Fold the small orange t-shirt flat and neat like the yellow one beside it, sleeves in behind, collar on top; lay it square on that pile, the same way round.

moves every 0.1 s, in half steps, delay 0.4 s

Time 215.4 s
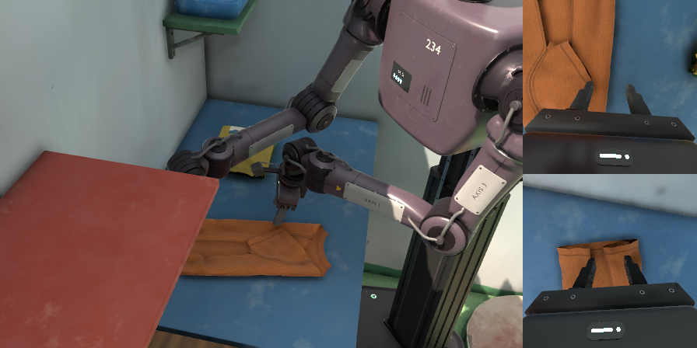C540 R448734480470595508499492600048e538678528 L516735497480597512503488599056e597682433

L502498500
hold
R502498500500500500496 L502498500500500502488
R504498498500498500500 L500500498
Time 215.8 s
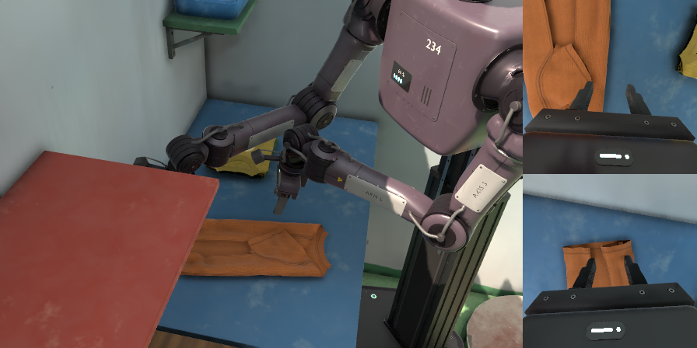C540 R448727481471595508499492600048e538678530 L516728497480597512503488599056e598682436

R504498496500496500500 L498502494498502500500
R504498494502494500500 L496504488496504500500
R506498492502492498500 L491506484496506500500
R508498492502488498500 L487510478496508500500
R508498490502486498500 L485510475494510500500
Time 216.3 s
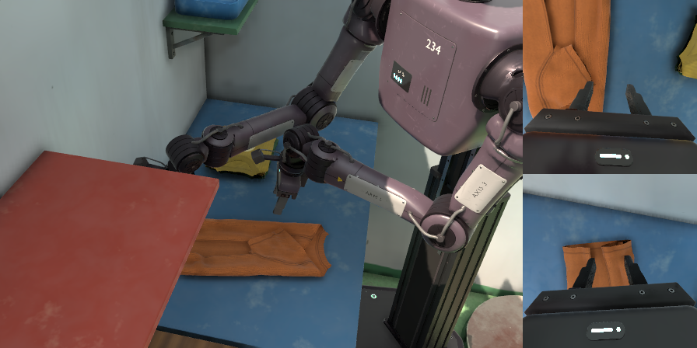C540 R448727481471595507498492600048e538678529 L515728497480597512503489599049e597682435

R507496486502484498500 L481510469492510502500
R509496484502480498500 L479510465490512500500
R511498484502478498500 L476506459490512500500
R511498484504476498500 L476502457490514500500
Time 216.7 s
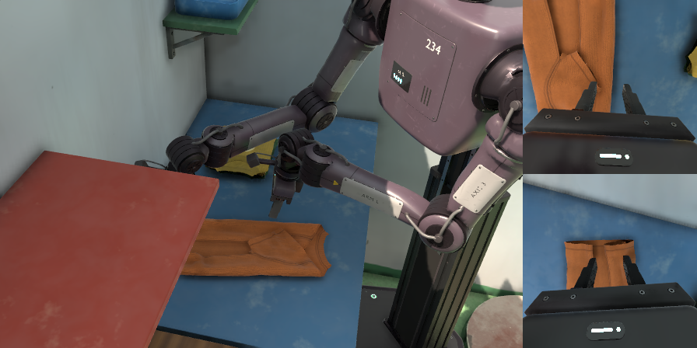C540 R449727479471596507491490599044e538678529 L513730494480598510508492599044e596682435

R511496482504474496500 L474500453490516500500
R511496480504472496500 L472498451490516498500
R511496478502472496500 L472498447490516498500
R513496477504470496500 L470496445490518498500
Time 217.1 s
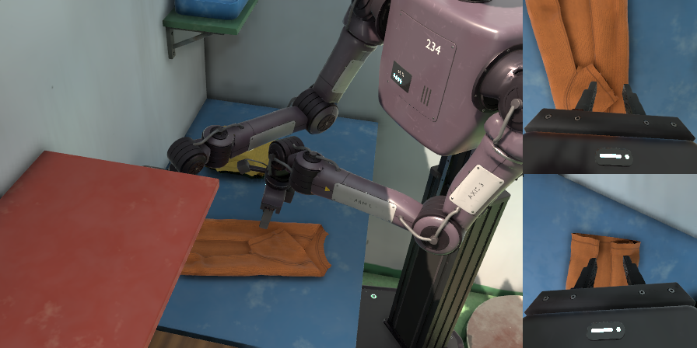C540 R450727475472596504473488596044e538678528 L507732484481598504519500598044e591681432

R515498475504468496500 L472498443490518496500
R515498475504468496500 L470498441490518496500
R515498475504466496500 L472498439490518496500
R513496475504466496500 L474498439492518496500
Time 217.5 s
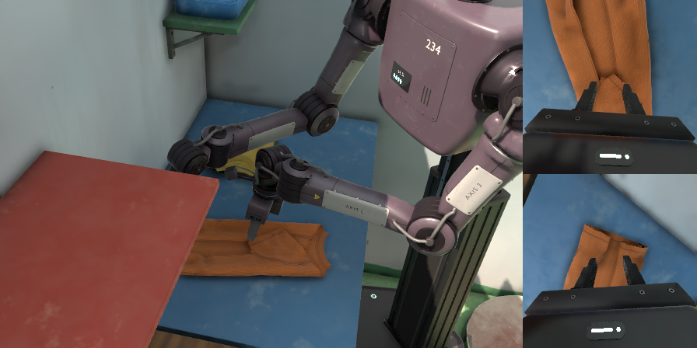C540 R452727471475597501455488588044e539678525 L501732474482598499530506595044e588680431

R515496473504466496500 L474498439492520496500
R515496473506464494500 L476498439492520494500
R515496475506464494500 L478498441494520494500
R515496473504464496500 L478498441496520494500
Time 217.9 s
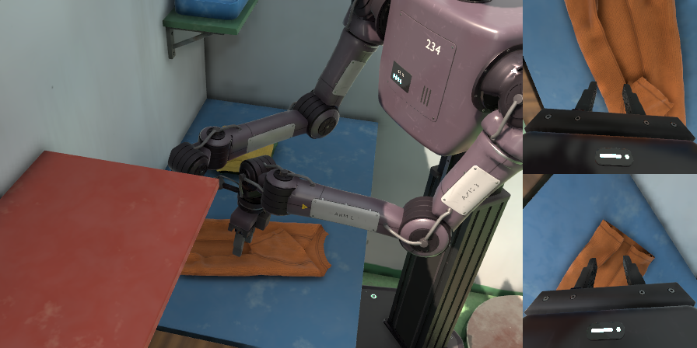C540 R455727465479598497431487571044e538678522 L493732460485599494545512588044e582677428

R515498473504466496500 L480498443496518494500
R515496475504466496500 L482498445496518494500
R515496475504464494500 L484498447498518494500
R513496475504466494500 L486498450500518494500
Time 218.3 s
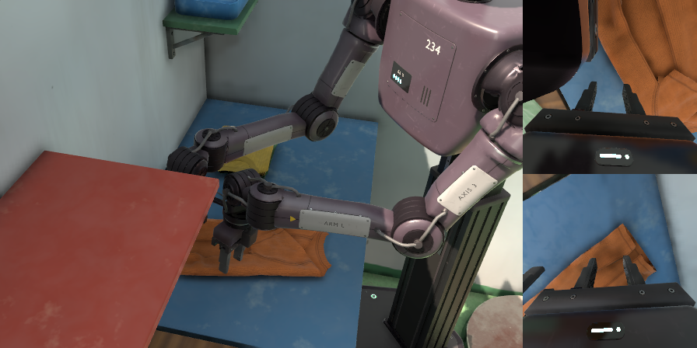C540 R458726459484599496414488549044e537676517 L487732446488599492559514579044e576674424

R515498475504466496500 L490498454500518494500
R515496475504466496500 L492498456500518494500
R513496477504468496500 L493498460500518496500
R513496479504470496500 L493496464502516496500
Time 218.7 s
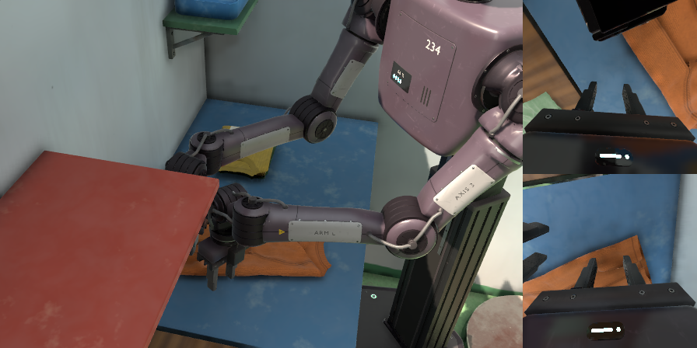C540 R460726455489599495404490527044e536675514 L484732436491599491569512571044e572671422

R513498479504472496500 L495492466504516494500
R511498480504472496500 L495486470504516496500
R511496482504474496500 L497484476502514496500
R511496484502476498500 L499484478502512496500
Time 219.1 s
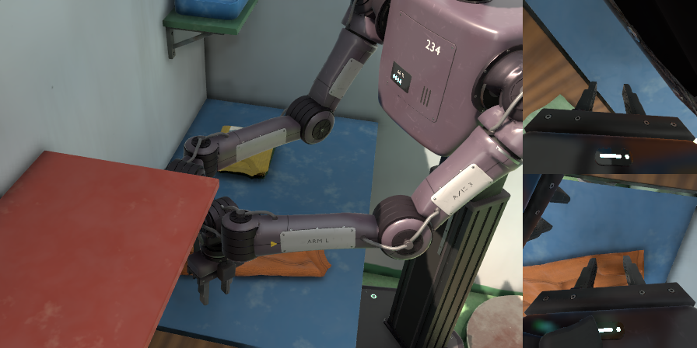C540 R463726449493600496400493498044e533672508 L481732425495600493580508560044e567667417

R511498486502478498500 L499482480504512498500
R510498488502480498500 L501484484504512498500
R508496488502482498500 L500484488504510498500
R508498490502484498500 L502486490504508498500
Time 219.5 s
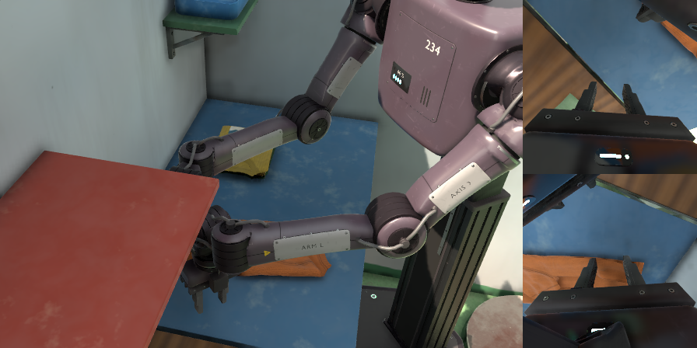C540 R465725444497600498402496478044e531669505 L479729419498600496586504551044e563663415

R508496492502488498500 L502488492502508498500
R508496494500490498500 L502490494502506498500
R506498496500494498500 L504492496
R504498498500496500500 L504494498500502500500
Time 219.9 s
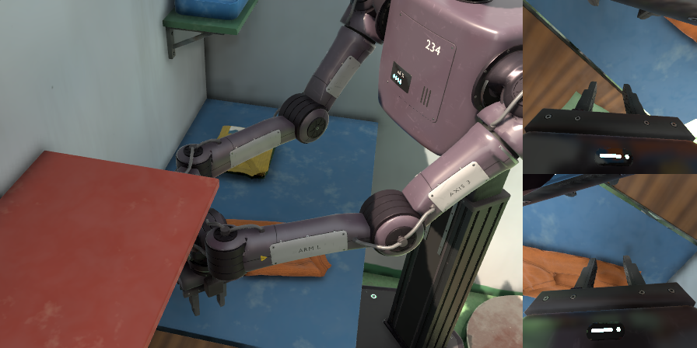C540 R467725442499600499406498466044e529667503 L479727416499600499590501545044e562661414

hold
R502498502500500500500
hold
hold
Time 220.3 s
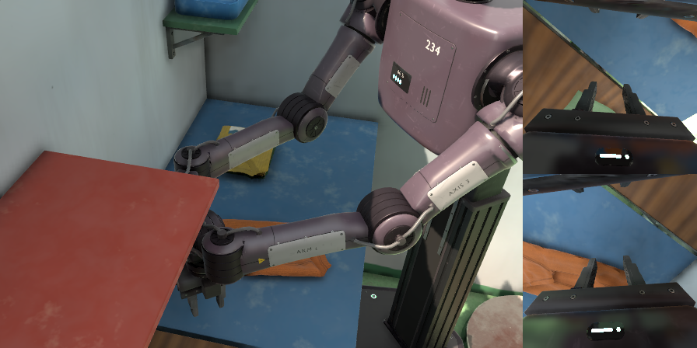C540 R467725440500600500408500460044e529666502 L479725415500600500591500541044e560659413

hold
hold
R502496502 L504496502
R502496504 L504496504
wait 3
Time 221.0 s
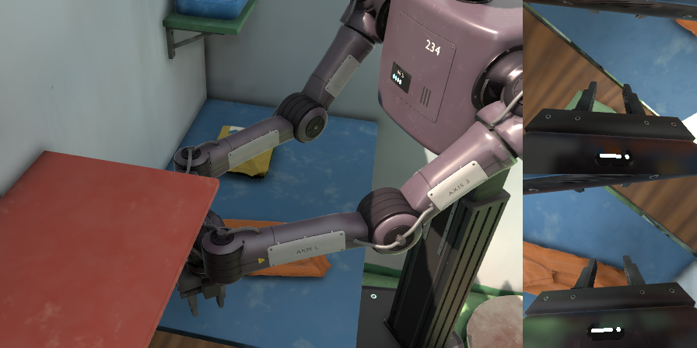C540 R467725440500600500409500459044e528666501 L479725415500600500591500541044e560659413

B501501496
B504502485
B508504470
B512507455
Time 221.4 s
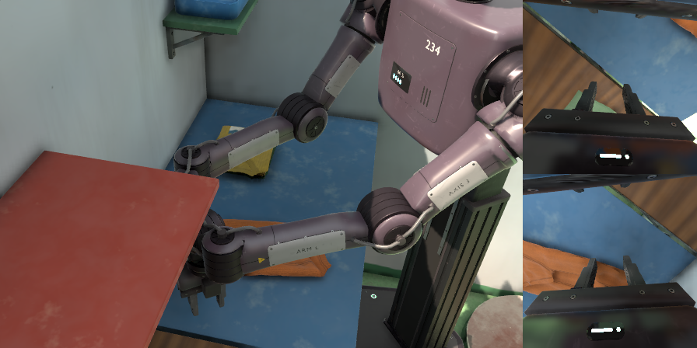C540 R467725440500600500409500459044e529666502 L479725415500600500591500541044e560659414

B515508443
L502498500 B517509435
B518510432
B517510433
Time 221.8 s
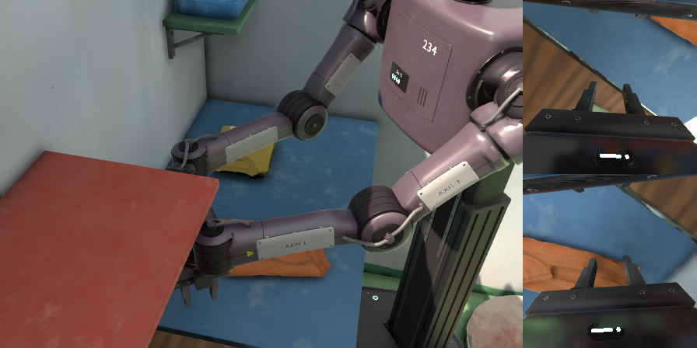C540 R463725447500600500406500465044e528666504 L473725421500600500594500535044e556659414

B516508438
B514507447
B511506458
R504498500 B507504472
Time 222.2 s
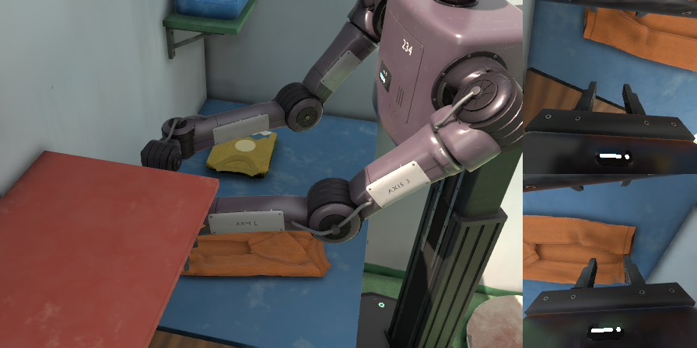C540 R451725473500600500401500487044e528666514 L455725446500600500599500513044e533659421

B503502488
hold
hold
hold
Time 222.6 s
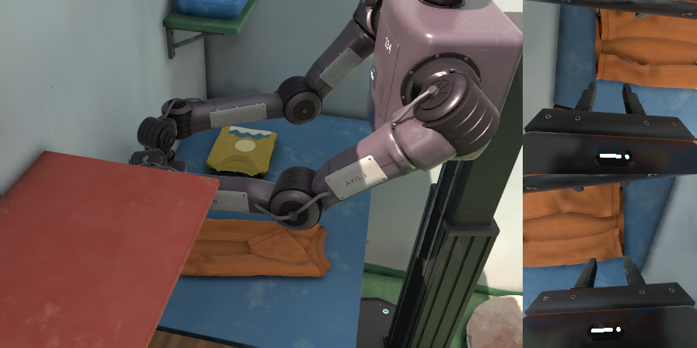C540 R447725489500600500400500500044e528666520 L448725461500600500600500500044e523659426

hold
hold
R502506500 L502506500
R504516500 L504516498
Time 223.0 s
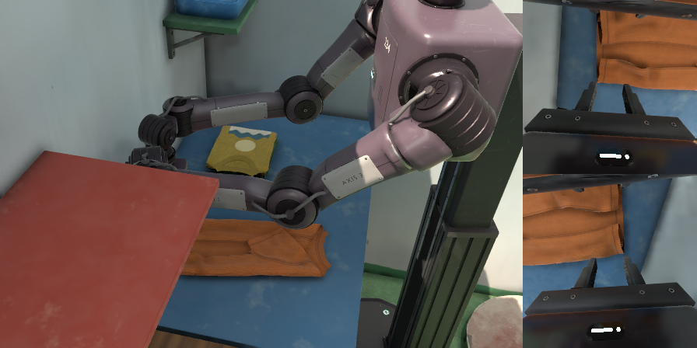C540 R448725490500600500400500501044e529666520 L448725462500600500600500499044e521660427

R504528498 L506528498
R504538498 L504538498
R502546498 L502546498
R502552500 L502550496
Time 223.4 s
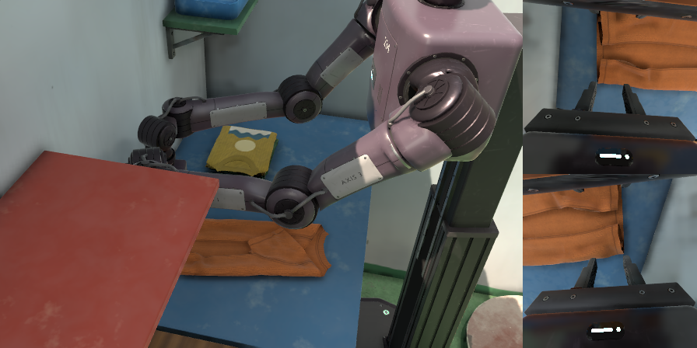C540 R447727490500600500400500501044e528666521 L447727462500600500600500499044e521659427

R502550500 L504548496
R504542500 L504542498
R504530498 L504532498
R504520500 L504520498
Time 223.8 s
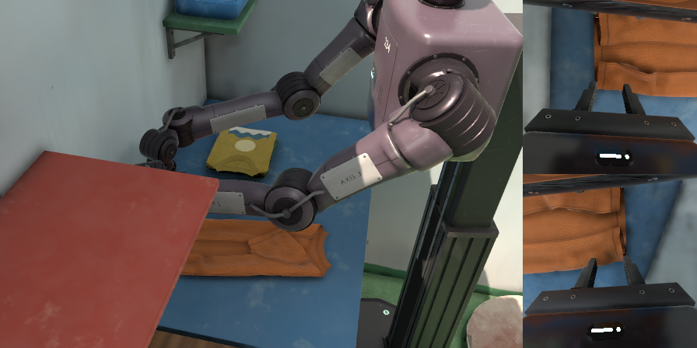C540 R447736489500600500400500501044e527665522 L447736462501600500600499499044e520659426

hold
R504500500
hold
L504498500
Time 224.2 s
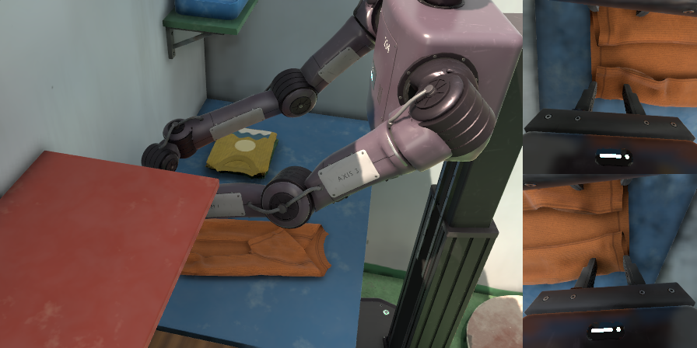C540 R447745489500600500400500501044e525662523 L447745461500600500600500499044e519658426

hold
hold
hold
R504500500 L504500500
R504502500 L504502500
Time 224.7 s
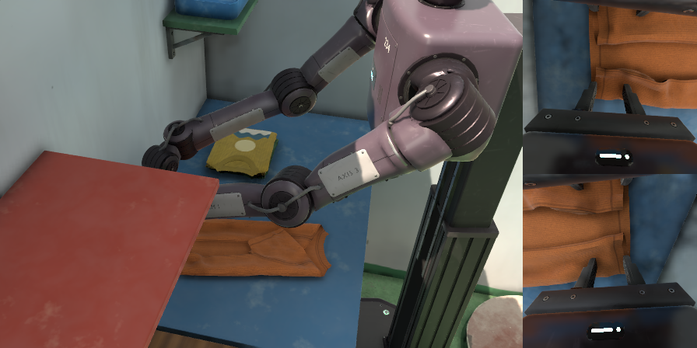C540 R447746489500600500400500501044e524662522 L447746461500600500600500499044e519658426

L504502500
R504500502 L504504498
R504502502
hold
R504502500 L506504500500498500500
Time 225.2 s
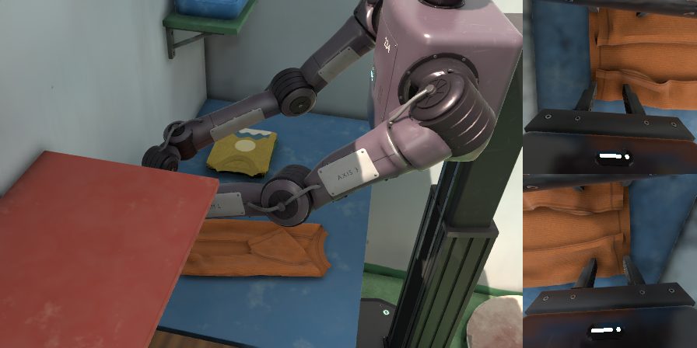C540 R447746489500600500400500501044e524662522 L447746461500600500600500499044e519658427

hold
R504504502
L504504498
hold
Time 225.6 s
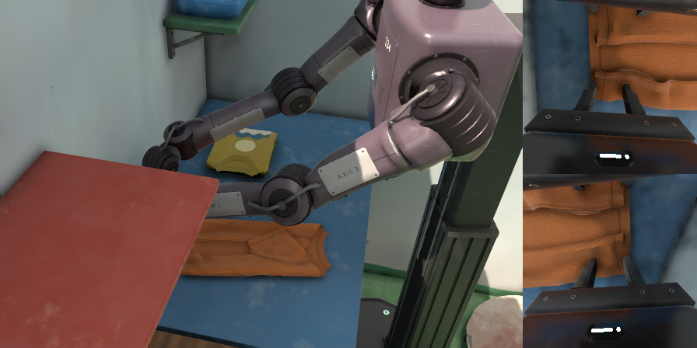C540 R447746489500600500400500501044e524662522 L447747461500600500600500499044e519657427

hold
hold
R506502500500500500490 L508504500500500500490
R510502502500500500490 L510506500500500500490
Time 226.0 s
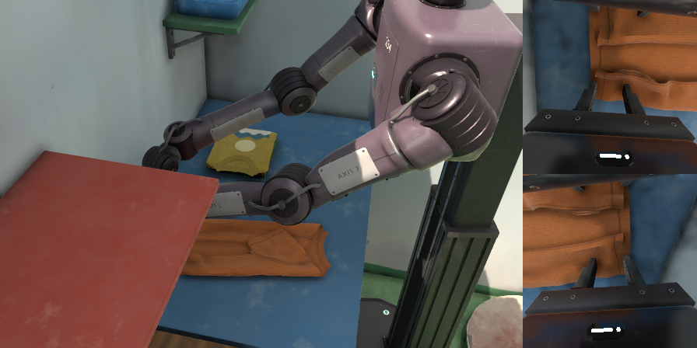C540 R447746489500600500400500501044e524662522 L447747461500600500600500500044e519657427

R512504502500500498490 L512504498500500500490
R512504502 L516504497
R512502502500500500497 L514504497500500498490
hold
L508504500
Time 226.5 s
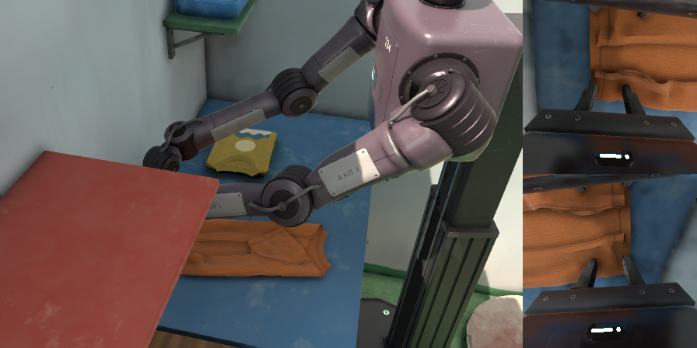C540 R448746489500600500400500501036e525663523 L447747461499600500600501500044e519658427

hold
R506502502502500498497
L508504498500500500497
R504504502500500500500
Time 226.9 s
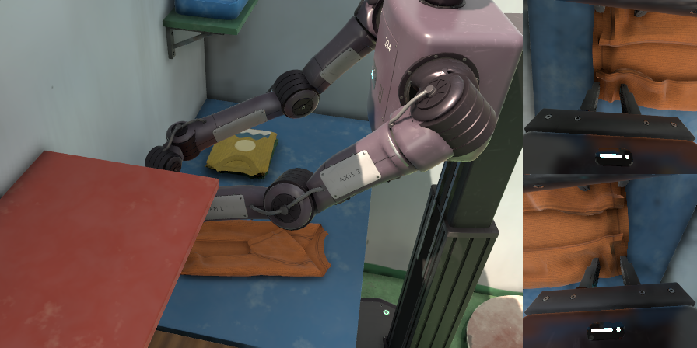C540 R449746489499600500400499501033e526664523 L448747461500600500600500500034e520659426

hold
hold
R504502502500500500490 L506506498500500498490
R506502502 L510504498
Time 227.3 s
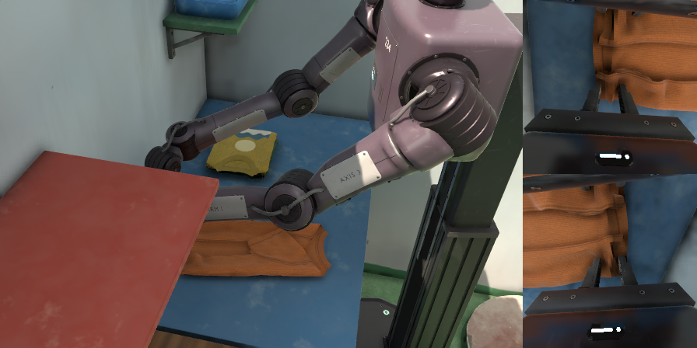C540 R449746489500600500400500501029e525663523 L448747461499600500600501500029e521659426

R510504502 L512504500
R512504502 L514504499
R512502502 L514504497
L512506498
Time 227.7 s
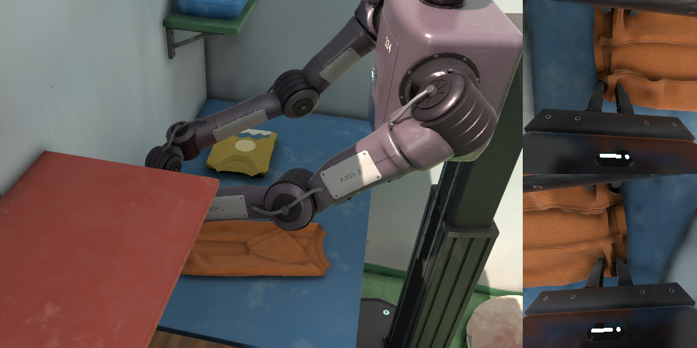C540 R449746489499600500400499500020e526664523 L449747461500600500600500500019e520659426

R508504502
hold
hold
R506502502500500498490 L508504498500500500490
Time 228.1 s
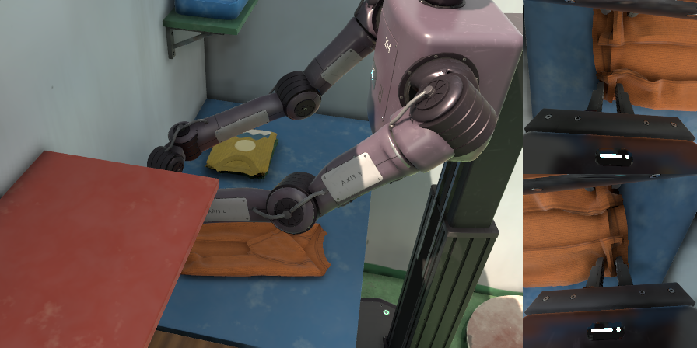C540 R450746489499600500400499501020e527665524 L450747461500600500600500500019e522661425

R508504502500500498490 L512506498500500500490
R512504502500500500490 L514506497500500498490
R514504503 L514506497
R512504504500500498493 L514506497500500498491
R508504502502500498495 L512506498500500500495
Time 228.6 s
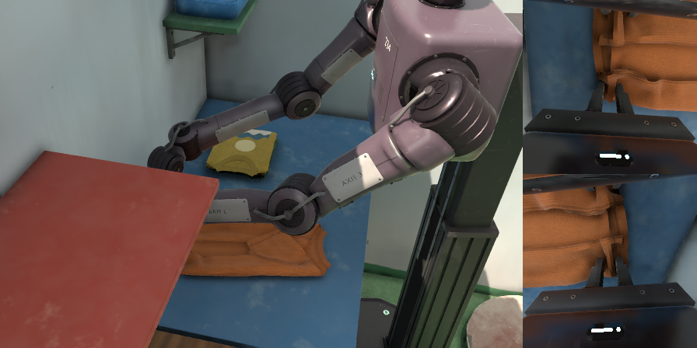C540 R450746489500600500400500501020e527665524 L450747461499600500600501500019e522661425

L510506498500500498495
L508506498
hold
R504504502500500500490
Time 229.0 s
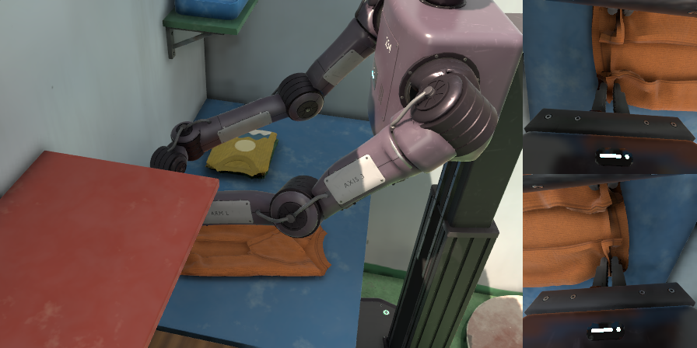C540 R452746489500600500400500500005e529666524 L451747461499600500600501500007e523662424

hold
hold
hold
R506500502 L508502498498500500500
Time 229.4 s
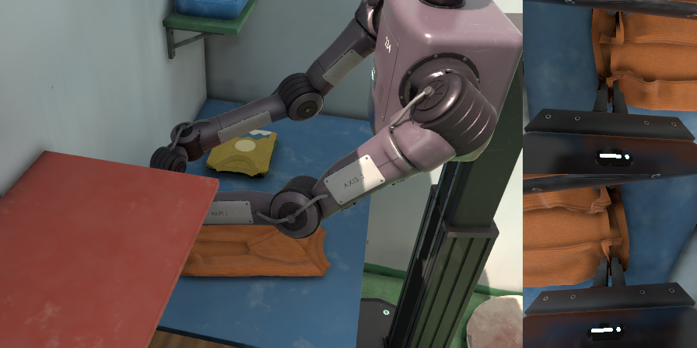C540 R452746489500600500400500500005e529666524 L451747461500600500600500500007e523662424

R508496502 L510496498
R510488502500500502500 L514488499500500502500
R512480502 L514480499
R514474501498500504500 L516476499500500504500
R514474501498500504500 L514472499
R514472501500500504500 L516472499500500504500
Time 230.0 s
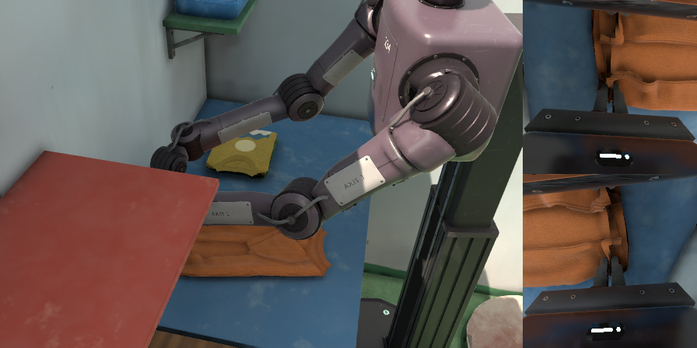C540 R452746489500600500400500500005e529667524 L452746461500600499600500500007e524663424

R514470501500500506500 L518470499500500506500
R520470499500500506500 L522468499498500506500
R522466499500500506500 L522466501500500506500
R522466499500500506500 L522468501500500506500
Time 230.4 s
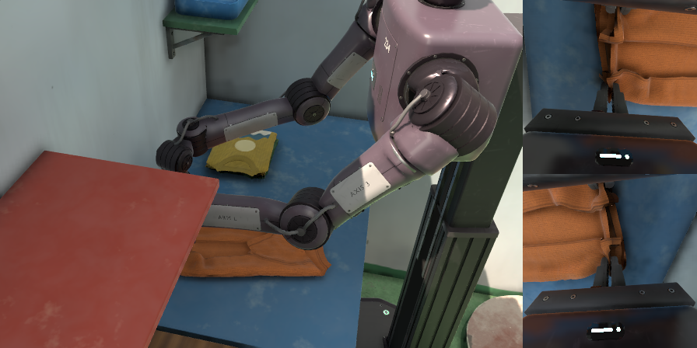C540 R455741489497600499400497500005e534671525 L455742461497600500600503500007e528667421

R520472501500500506500 L520472499500500506500
R520476499500500506500 L520474499500500506500
R520476499500502506500 L520476499500500504500
R520478499500500506500 L520478501498500504500e529516515
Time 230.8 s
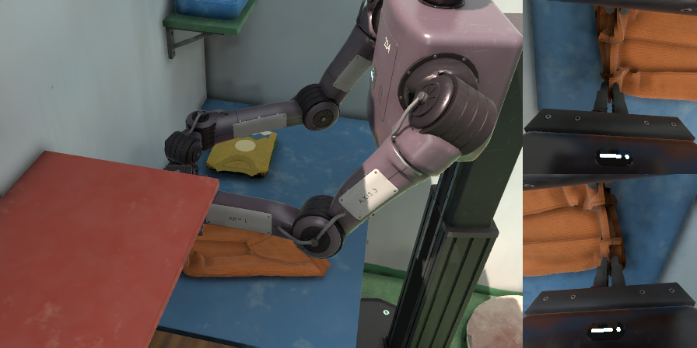C540 R459734489492600499400492500005e542676525 L459734461491600500600509500007e535672421

R520480501500500506500 L520480501498500506500
R520480501500500506500 L520480501500500506500
R518482499500500506500 L518482499500500504500
R512488500 L514488499500500504500
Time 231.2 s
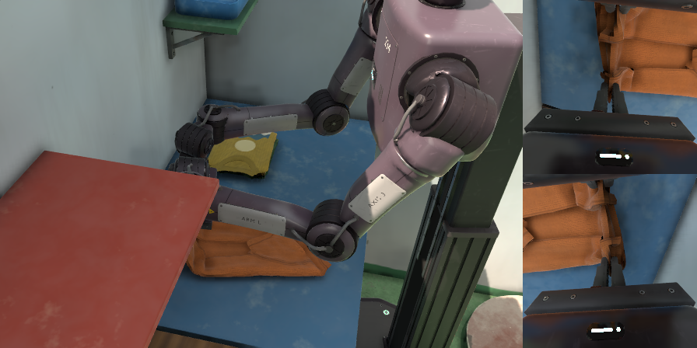C540 R462729489488599499401488501005e547678525 L462729461488599500599512500007e540675422

R508494500500500502500 L510494500e514506497
R504496500 L504496500
hold
hold
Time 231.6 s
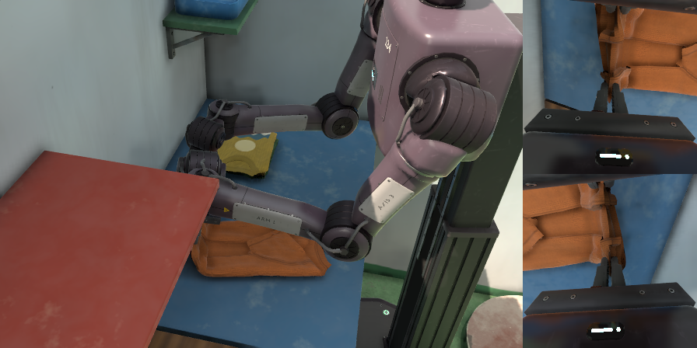C540 R467724489484599500401484500005e552680525 L467725461484599500599516500007e547679425

hold
hold
B499500500
B490500500
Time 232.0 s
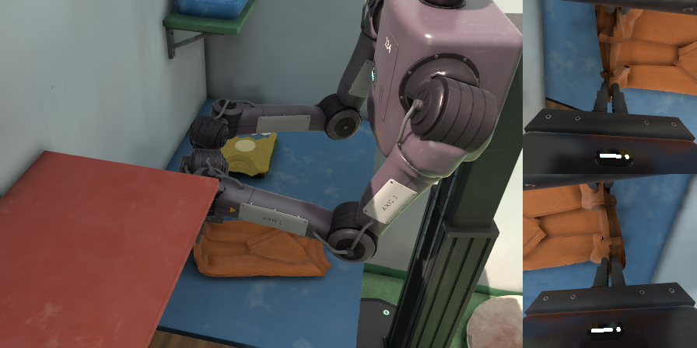C540 R467724489483599500401483500005e553680525 L467724461483599500599517500007e549679425

B476500500
B461499501
B453499501
B451500500
L502498500 B458500500
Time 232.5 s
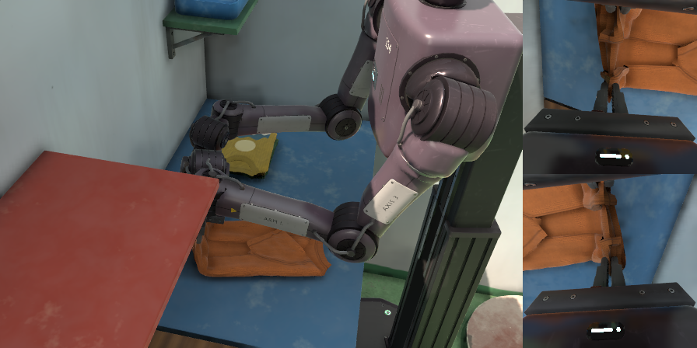C540 R469725489484599500401484500005e554680525 L469725461483599500599517500007e550679425

B472500500
hold
hold
hold
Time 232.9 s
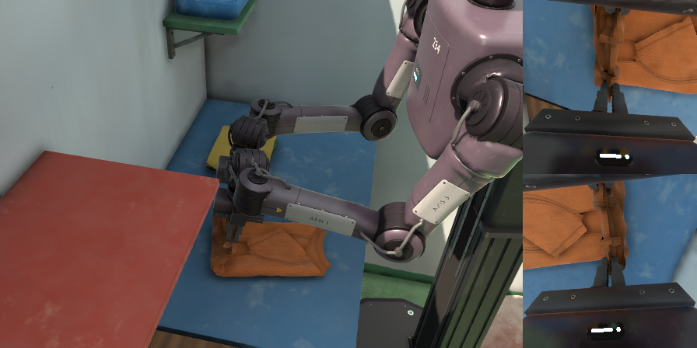C540 R491723489483598499402483500005e574681525 L492723461482598500598518500007e570679426

hold
hold
hold
hold
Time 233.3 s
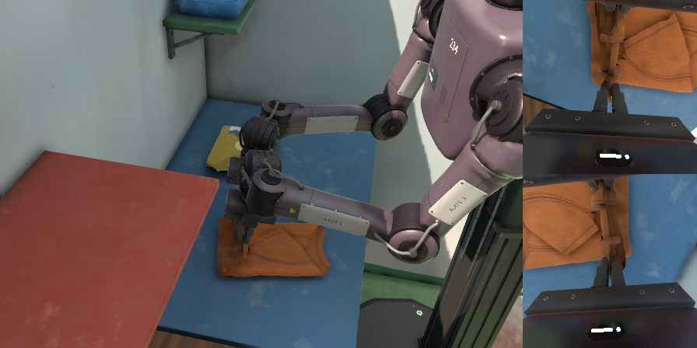C540 R493725489484599500401484500005e580680525 L494725461483599500599517500007e576679425

hold
hold
hold
hold
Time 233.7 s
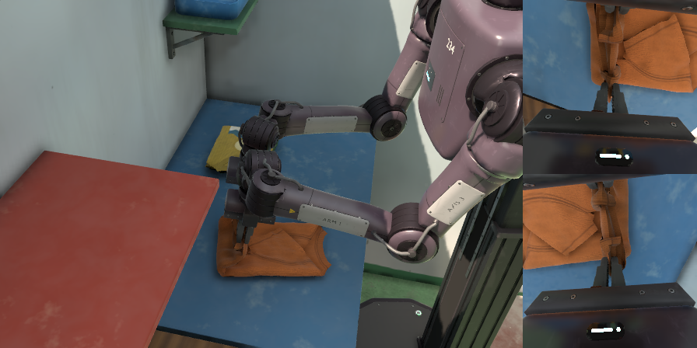C540 R495724489483599499401483500005e580680525 L495724461483598500598517500007e577679425

hold
R508496500 L508496500
R512496500500500502500 L512496500500500502500
R520494499500500504500 L518494501500500504500
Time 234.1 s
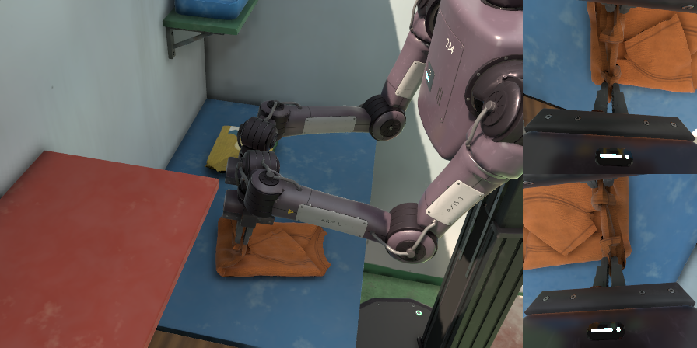C540 R494724489483599500401483500005e580680525 L495724461483599500599517500007e576679425

R526492501500500506500 L526492501500500506500
R532490501500500508500 L532488501500500508500
R536490501500500508500 L536488501500500508500
R538492501500500508500 L538490503500500508500
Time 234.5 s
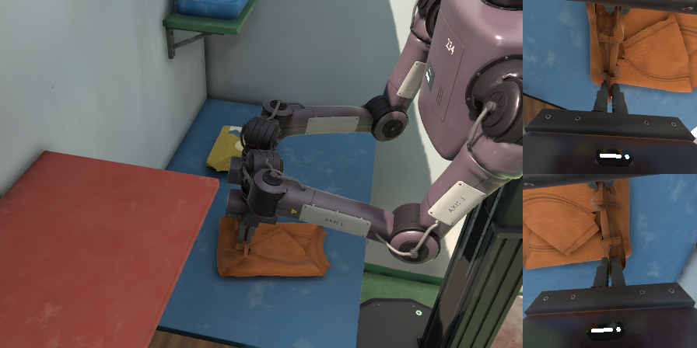C540 R497723489482598499402482500005e583681525 L497724461482598500598518500007e579680425

R538492501500502508500 L538492501500500508500
R536494501500500510500 L534494501500500508500
R534496499500500510500 L532496501500500508500
R532502499500500510500 L532500501500500510500
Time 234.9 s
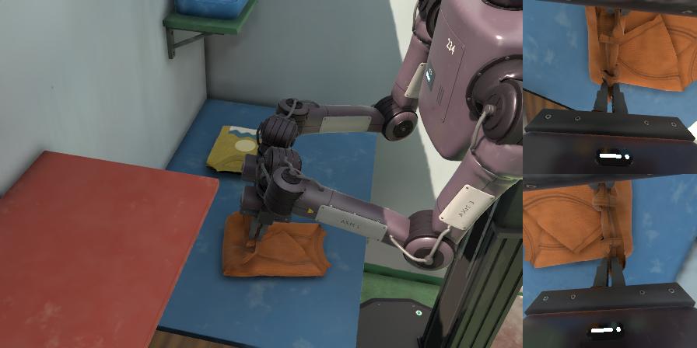C540 R504722489476597500403476500004e590683530 L504721461476597500597524500007e587683422

R530506499500500510500 L530504501500500510500
R530510501500500510500 L528512499500500512500
R528514499498500512500 L528516501500500512500
R528518499498500512500 L530518499500500512500
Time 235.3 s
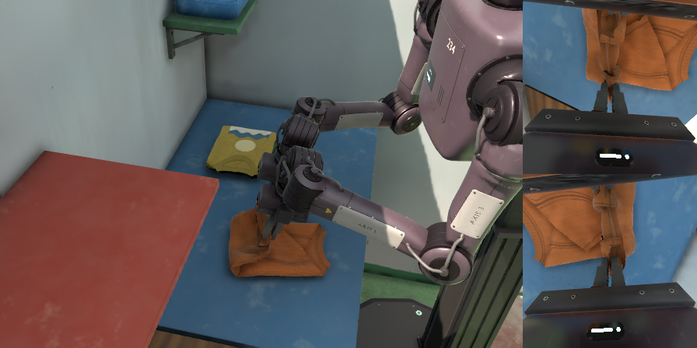C540 R511721489470595500405470500004e595684536 L511721461470595500595530500007e591684417

R528520501500500512500 L528520501500500512500
R526520499500500512500 L526522499500500512500
R524520501498498510500 L524520499500502510500
R524520499498498510500 L524520499500502510500
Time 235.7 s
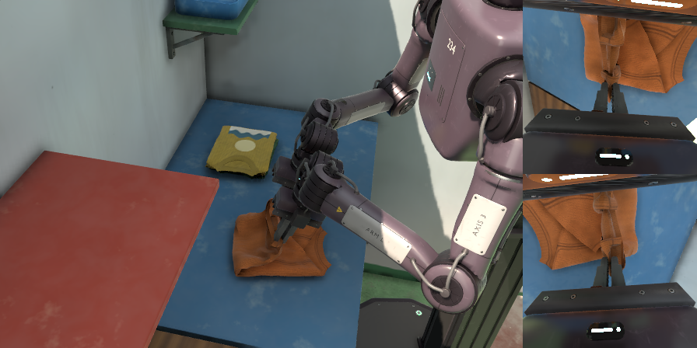C540 R517724489462592500408462501004e593681553 L517724461462592500592538500007e588680398

R522520499500500510500 L524520501500500510500
R520520499500500510500 L522520501500500508500
R522522499500500508500 L520522501500500508500
R522522501500500508500 L520522499500502510500
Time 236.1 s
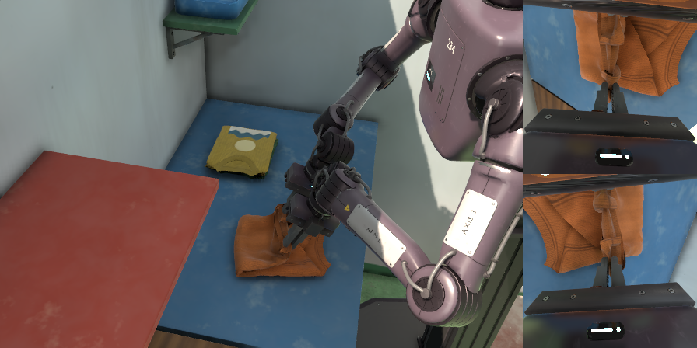C540 R523729489453588500412453500004e580668571 L523729461453588500588547500007e574666379

R520522501500498508500 L520522497500502508500
R516520499500498508500 L518520499500500506500
R516516499500500506500 L516516501500500506500
R512512502500500504500 L512510500
